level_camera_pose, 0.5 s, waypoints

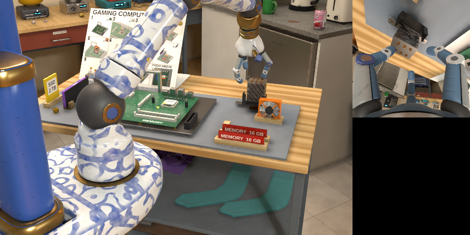R 237 505 1412, 10 95 28, -94 0 34, 75, tips 0 -47 147, 39 22 146, -39 22 147. Base. Camera 638, -1 43 90, 100 2 0
R559626603510595528406500534075t500500500i500500500m500500500 B500500500

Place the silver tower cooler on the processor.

R559626603510595528406500534070t500471499i484491500m516491500
